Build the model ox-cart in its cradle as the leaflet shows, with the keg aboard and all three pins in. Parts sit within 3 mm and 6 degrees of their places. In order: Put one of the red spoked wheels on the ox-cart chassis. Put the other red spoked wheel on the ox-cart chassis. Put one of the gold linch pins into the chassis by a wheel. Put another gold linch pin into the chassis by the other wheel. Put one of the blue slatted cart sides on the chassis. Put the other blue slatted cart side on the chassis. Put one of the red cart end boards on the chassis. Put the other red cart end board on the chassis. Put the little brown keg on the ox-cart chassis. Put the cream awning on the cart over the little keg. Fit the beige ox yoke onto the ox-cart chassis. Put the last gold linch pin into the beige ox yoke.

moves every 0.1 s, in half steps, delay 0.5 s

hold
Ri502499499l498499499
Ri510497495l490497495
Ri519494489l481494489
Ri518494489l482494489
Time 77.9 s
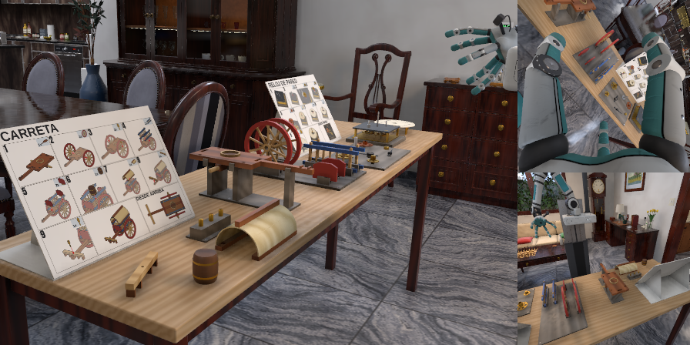C517 R640530625418550527537511592158t500410647i585472647m553573647r447573647l415472647e673408566

Ri516495489l484495489
Ri512496491l488496491
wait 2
R497498500
R484492504499500496500t500504500m498497500r502497500
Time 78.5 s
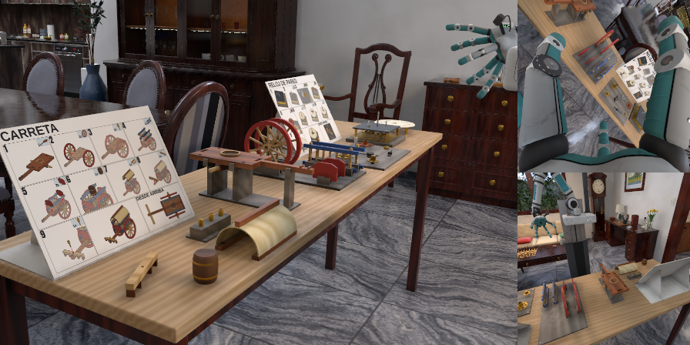C517 R640530625418550527537511592158t500410647i603466637m553573647r447573647l397466637e673408566

R466486508497502491500t500507500m496494500r504494500
R442490515496502487500t500510500m494492500r506492500
R423500522494502483500t500510500m494492500r506492500
R411506526493502482500t500509500m494492500r506492500
R406510527495504480500t500506500m494492500r506492500
R405512529495504480500t500505500m494491500r506491500
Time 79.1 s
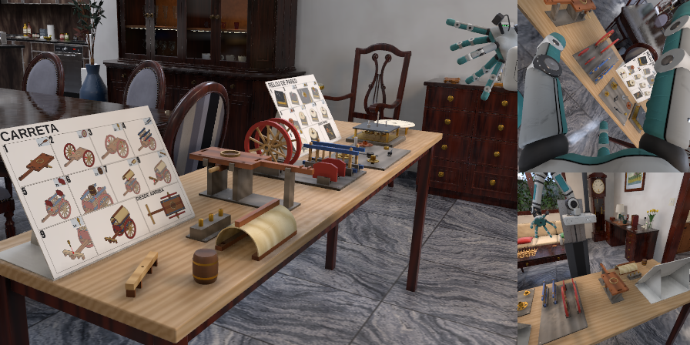C517 R639529626418551527537511592158t500411647i612463630m552572647r448572647l388464630e672407565

R404512527493504482500t500505500m494491500r506491500
R404512527494504483500t500507500m494491500r506491500
R405514529496504482500t500508500m493491500r507491500
R405514529495504480500t500508500m493491500r507491500
R406512527495504480500t500508500m493491500r507491500
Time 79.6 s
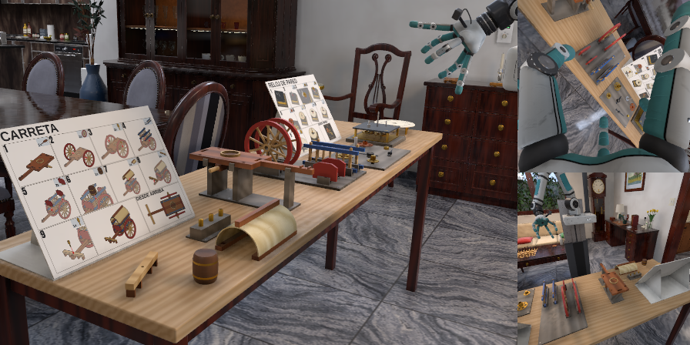C517 R618530632428565525540509591131t500426647i612463630m543559647r457559647l388464630e660404561

R408512526496504482500t500508500m493491500r507491500
R409512527496502484500t500508500m493491500r507491500
R413512526496504484500t500508500m493490500r507490500
R418512525494504483500t500509500m493490500r507490500
R419514523496504484500t500510500m493490500r507490500
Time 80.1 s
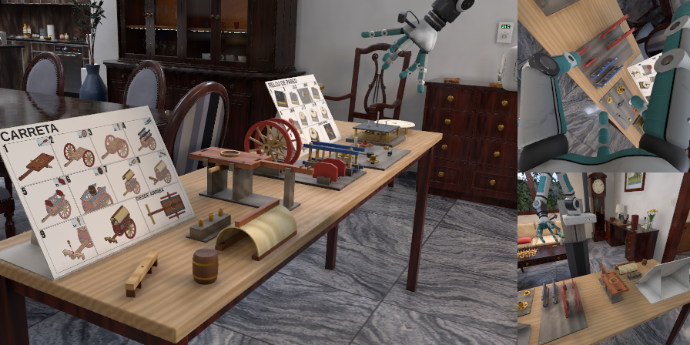C517 R591535640442578523545507589101t500437647i612463630m533546647r467546647l388464630e647407565

R425518523496504484500t500511500m493491500r507491500
R443520516497504486500t500511499m493491499r507491499
R466520508499502490500t500511499m493490499r507490499
R486514503t500511500m497495500r503495500
R499504501t500511500m497496500r503496500
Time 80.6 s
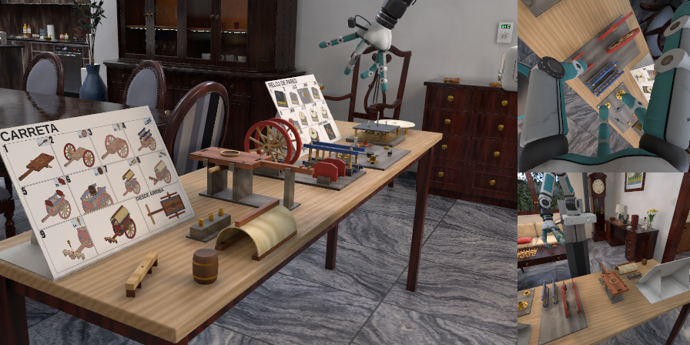C517 R566539648457588520548503587070t500449647i612463630m523532647r477532647l388464630e633414572

Rt500511500
Rt500504499i501500499m499498499r501498499
Rt500506497i499500500m495493497r505493497l501500500
Rt500501500i501500499m500499500r500499500l499500499
Rt500502501
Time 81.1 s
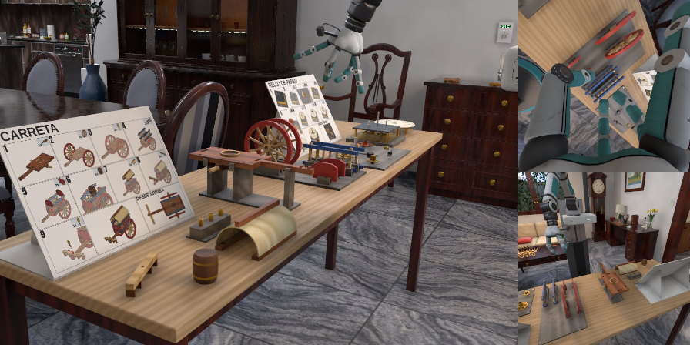C517 R553545652468593519550500586037t500467646i612463630m513519647r487519647l388464630e622422578

Rt500501501
R504496499m499499500r501499500
Rt500507496i500500499m495494496r505494496l500500499
Rt500501500i502499498m500501500r500501500l498499498
Rt500501500m500500499r500500499
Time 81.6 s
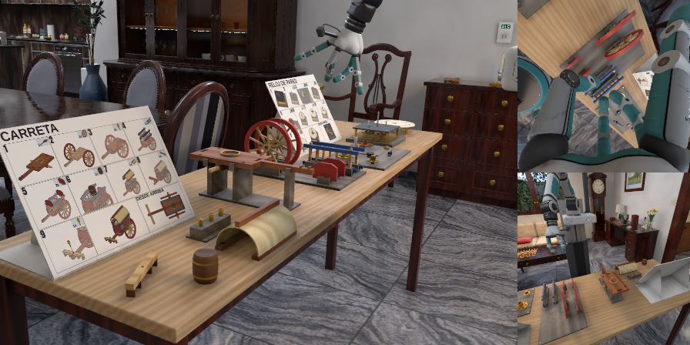C517 R553545652468593519551500586021t500478645i609464632m510514645r490514645l390464632e622422578

Rt500502499i501500499m499498499r501498499l499500499 B501500500
Rt500506497i496501503m497495497r503495497l504501503 B507502500
Rt500505498i494502505m497496498r503496498l507502506 B516505500
Rt500502499i494502504m499499499r501499499l506502505 B525508500
Rt500494504i505498496m504506504r496506504l495499496 B533510500
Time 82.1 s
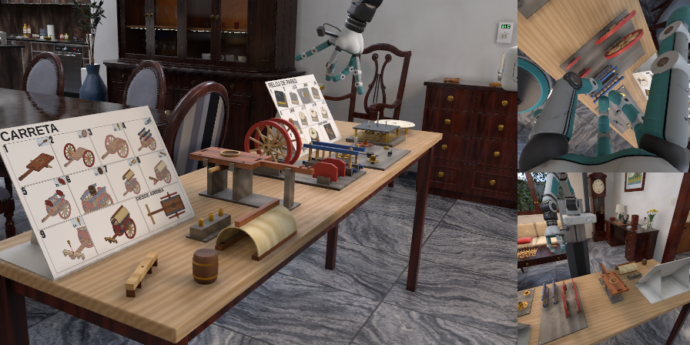C517 R553544652468593519551500586018t500481645i609465633m510513645r490513645l391464632e622422578

Rt500494504l495499496 B539511500
R499500499 B542512500
Rl496498496 B543513500
Ri504499496l495498495 B542512500
Ri504499496 B537511500
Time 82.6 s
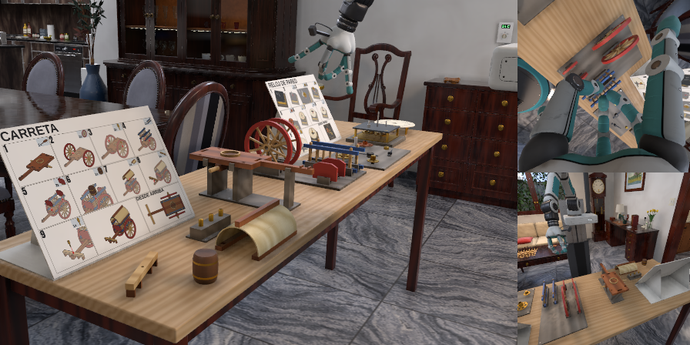C517 R545544654467593519551500586010t500486643i601467639m508510643r492510643l397466638e616422579

Rl497499497 B531509500
B523507500
B514504500
hold
hold
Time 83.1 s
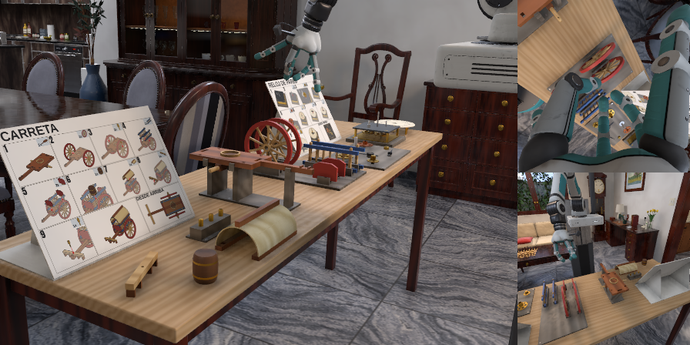C517 R519545660468593519550500586023t500480647i609464633m512516647r488516647l389464630e588422585

hold
hold
hold
hold
hold
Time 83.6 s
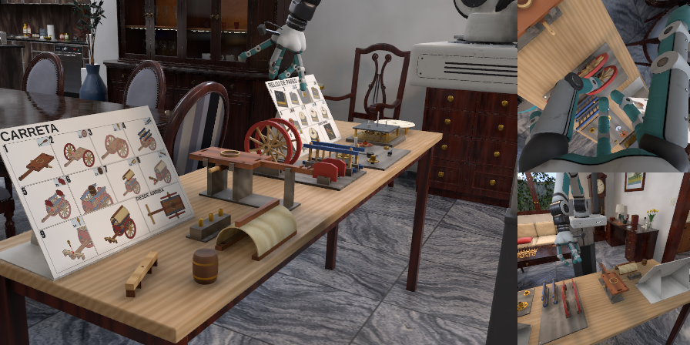C517 R512544661468593519551500586023t500480647i609465633m512516647r488516647l387463629e582421587

hold
R503500500
R501508499e499512501
R501522499e500526500
R501536499e500538500
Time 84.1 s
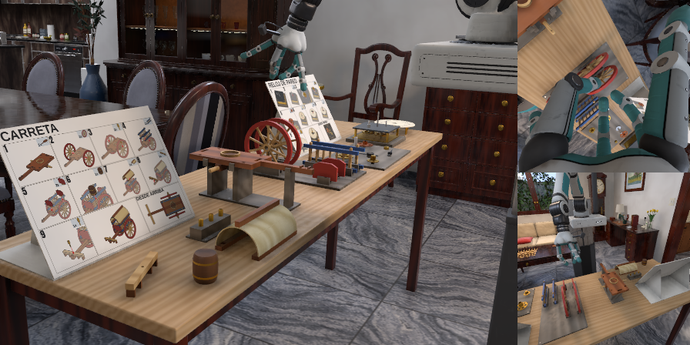C517 R512545661468593519551500586023t500480647i609465633m512516647r488516647l387463629e582422587

R501546499e497544503
R501548499e496546504
R503544500e497544503
R503538500e499542501
R503536497e500540500
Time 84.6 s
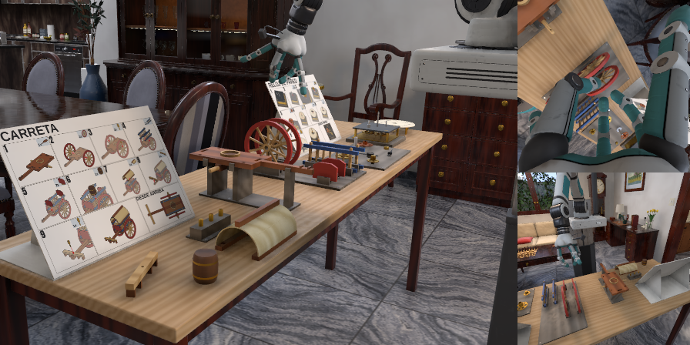C517 R512549661468593519551500586023t500480647i609465633m512516647r488516647l387463629e581424587

R503538497e500540500
R501538499e499542501
R503536500e500542500
R501538499e500542500
R501534499e500540500
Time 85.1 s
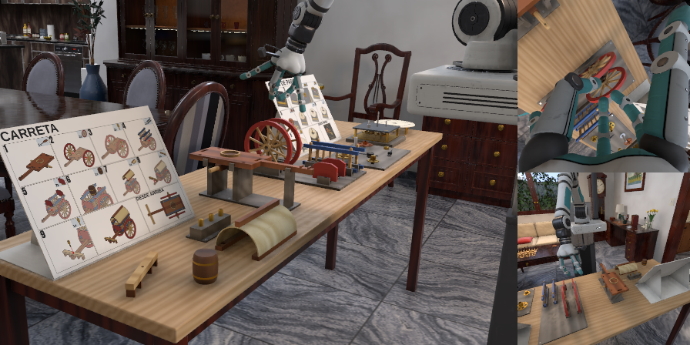C517 R512561661468593519551500586023t500480647i609465633m512516647r488516647l387463629e581436588

R501522499e503532497
hold
R503500500
hold
hold
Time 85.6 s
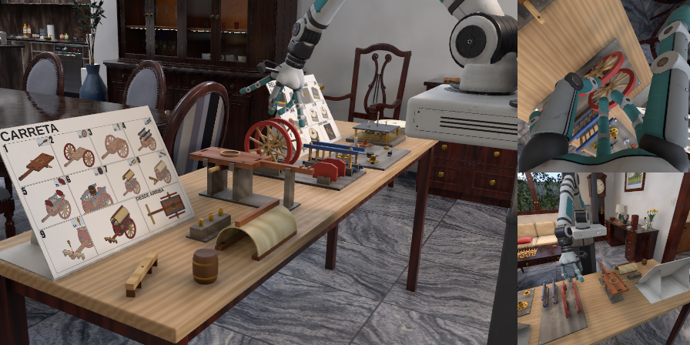C517 R512573661468593519551500586023t500480647i609465633m512516647r488516647l387463629e581450587

hold
R501508501
R501520504
R499524504
R497522503
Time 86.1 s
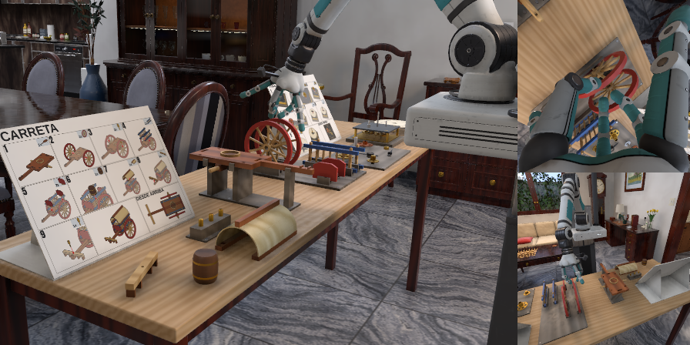C517 R512575661468593519551500586023t500480647i609465633m512516647r488516647l387463629e582452587

R497520503
R499516501
R500510500
hold
hold
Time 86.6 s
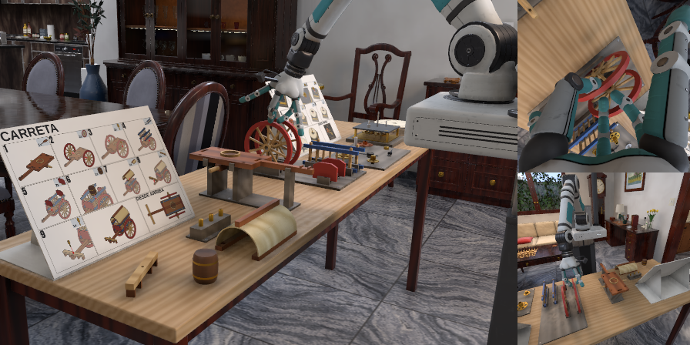C517 R512579662468593519550500586023t500480647i609465633m512516647r488516647l387463629e580454589

hold
Rt500504500i504499496m498497500r502497500
Rt500505500m497496500r503496500
Rt500505500m497495500r503495500
Rt500505500m496495500r504495500
Rt500505500m496495500r504495500
Rt500505500m496495499r504495499
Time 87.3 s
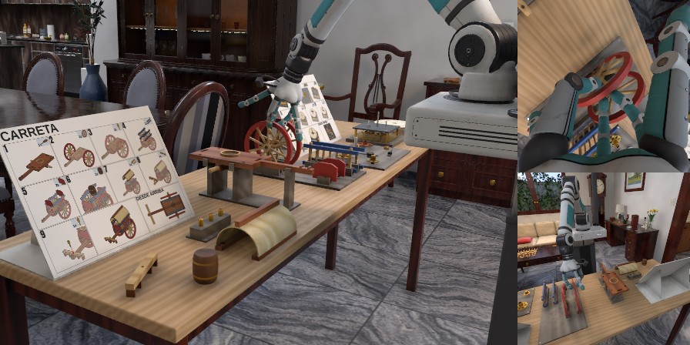C517 R511582663468593519551500586023t500480647i609465633m512516647r488516647l387463629e579456591

Rt500505497m497496497r503496497
Rt500513491i501499499m492489492r507490492l504501504
Rt500521485i498500501m488484487r512484487l506502505
Rt500523484i496501504m488482486r513483486l506502505
R503486500i495502504m488482486r512483486l506502505
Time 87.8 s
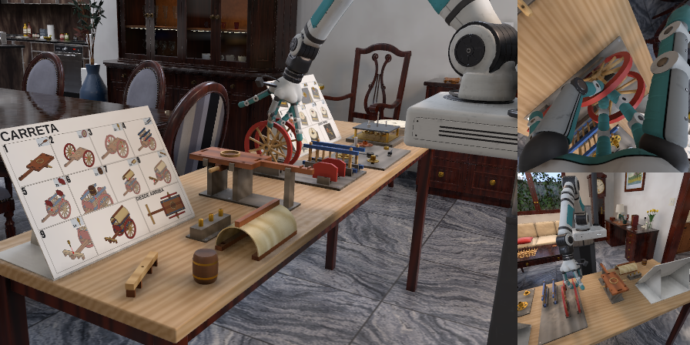C517 R511582663468593519551500586010t500487647i609465633m508511648r492510648l387463629e579456591

R503468500i496502503l506502505
R501452499i496502503l506502505
R501442499i495502503l506502504
R500434494i495501503l506502504
R496426487i495501503l505502503
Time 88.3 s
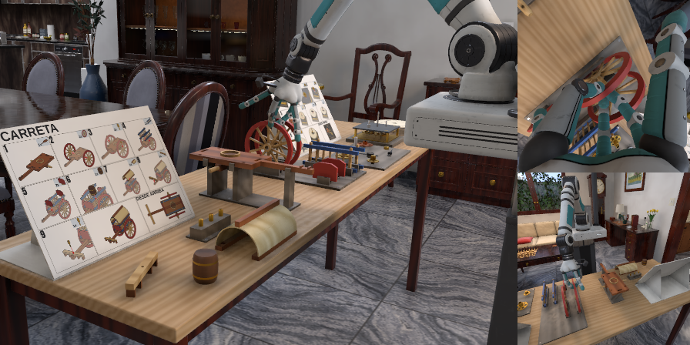C517 R511582663468593519551500586006t500489646i605466636m506509647r494509646l393465634e579456591

R485430467i495502503r511483487l505502503
R468444439
R457460416l504501502
R453470409i498501501l503501502
R453474409
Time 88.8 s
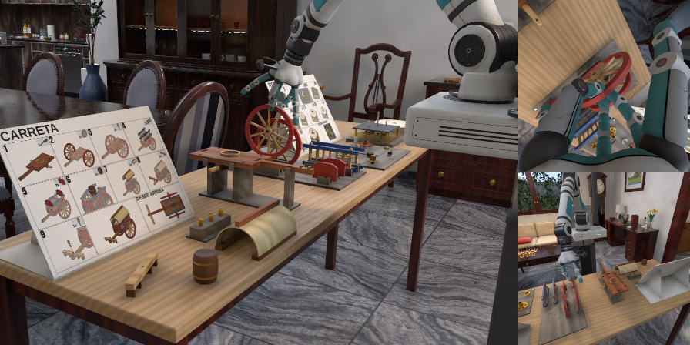C517 R511567662467593519551500586006t500489646i598468641m506509647r494509646l402468641e582450586

R454478408
R454480408i498500501
R454480408
R454480408
R453478409l499500499
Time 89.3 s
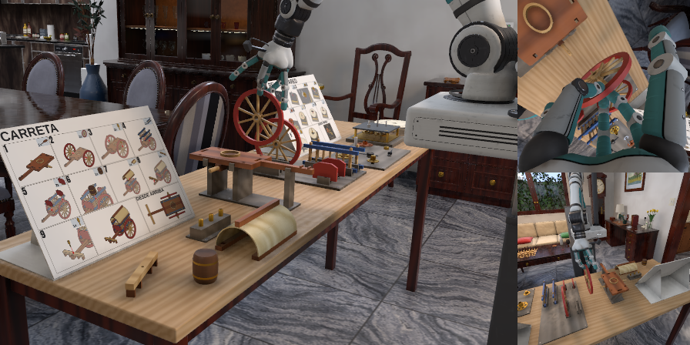C517 R499554640468593519551500586006t500489646i593470644m506509647r494509646l407470644e584442571

R453478409
R453480409
R453480409m489482486l502500501
R454482408
R457496411
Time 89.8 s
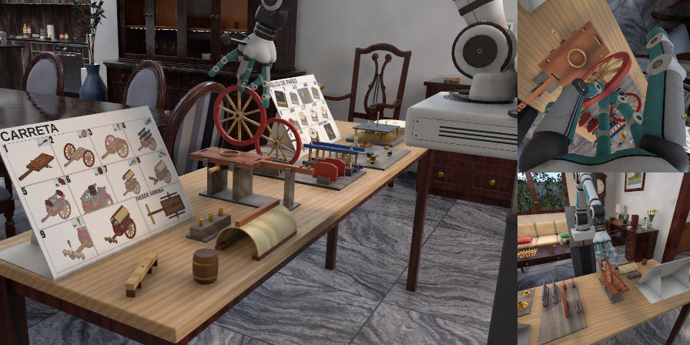C517 R487550617468593519551499586006t500489646i591470645m506509647r494509646l408470644e583439562

R458514418
R468540433
R481564457
R494580483
R504584501
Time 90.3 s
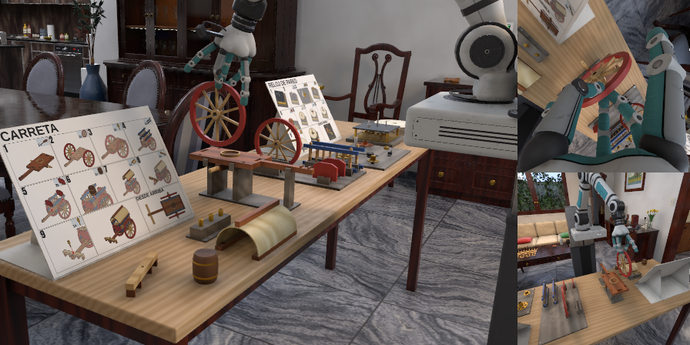C517 R473545591468593520551499586006t500489646i591470645m506509647r494509646l409470645e580439553

R510582510
R514580514
R513570513
R510552510500500500500
R507532507
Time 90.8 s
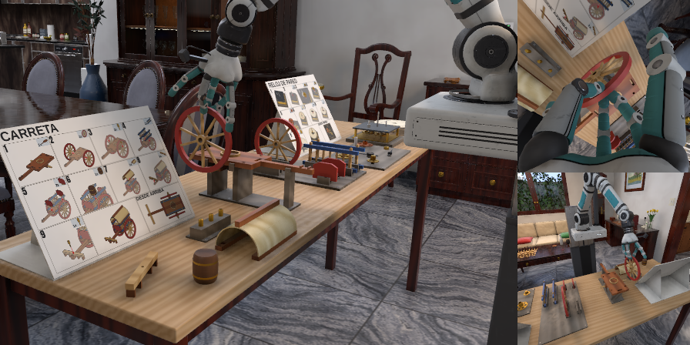C517 R466561578468593519551500586006t500489646i591470645m506509647r494509646l410470645e570444550

Rr510482487
hold
hold
hold
hold
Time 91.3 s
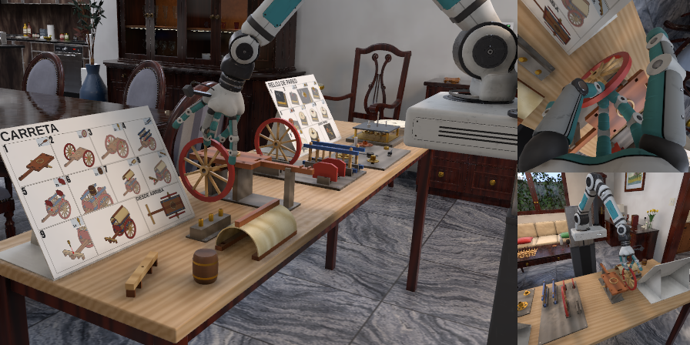C517 R469580581468593519551500586006t500489646i591470645m506509647r494509646l410470645e561451553

hold
R503498503
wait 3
R503496503
R501496504
R503496506
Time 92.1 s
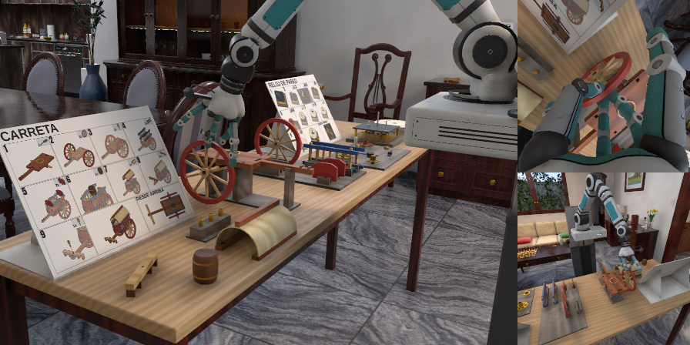C517 R469581582468593519551500586006t500489646i591470645m506509647r494509646l410470645e560452554

R506498509m490481486
R508498511
R508498511
R510496510
R510496510
R508498511
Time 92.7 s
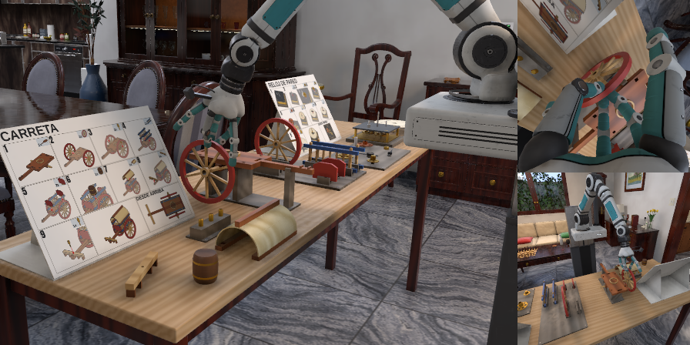C517 R469581583468593519551500586006t500489646i591470645m506509647r494509646l410470645e560452554

R508498511
R510498510
R508496509
R508496509
R508498511
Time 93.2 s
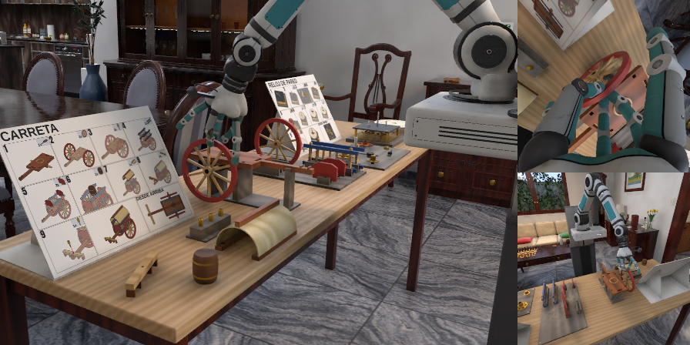C517 R470581585468593519551500586006t500489646i591470645m506509647r494509646l410470645e561451555

R508498511
R508496511
R508496511
R508498511
R508498509
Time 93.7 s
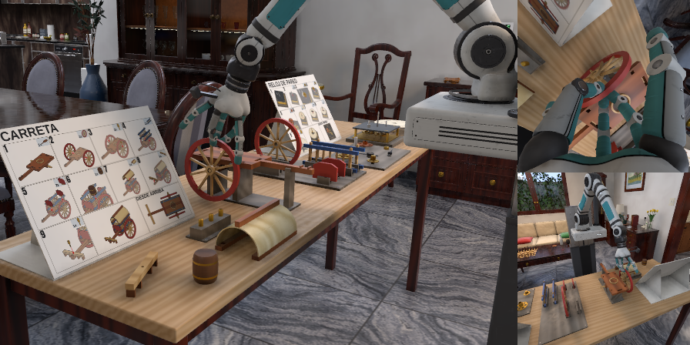C517 R472581588468593519551500586006t500489646i591470645m506509647r494509646l410470645e562451556

R508496509
hold
hold
R504498501
hold
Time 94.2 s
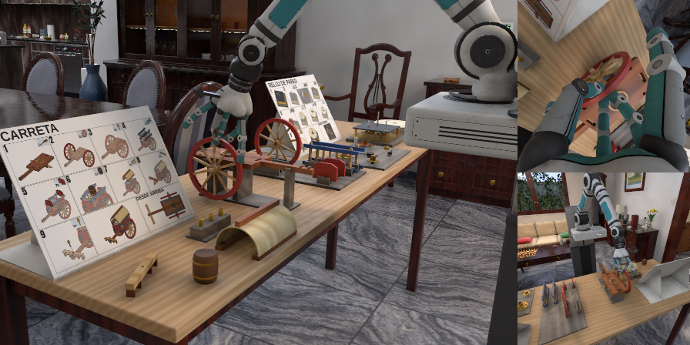C517 R474581591468593519551500586006t500489646i591470645m506509647r494509646l410470645e563451558

Rr509482488
hold
Rt500513493m494489493r505490494
R501496501t500501499m499499499r501499499
Rt500499500m500501500r500501500
R503496500
Rt500500499m501500499r500500499
Rt500500499m501500499r499500499
Rt500496499m502503499r498503499
